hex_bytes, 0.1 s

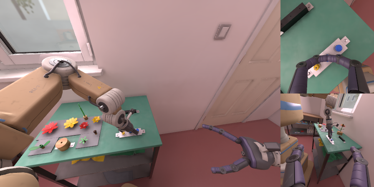R 260 363 163, -94 21 27, 23 -19 95, 126, tips 0 -74 146, 0 74 147. L -56 504 314, 20 93 32, 86 0 -51, 0, tips 0 7 128, 0 -4 129. Base. Camera 530, 0 60 80, 100 0 0

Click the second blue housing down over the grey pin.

8008008008008008000008008008008008008008017FF80D800800800FFF800800800800800800800800800
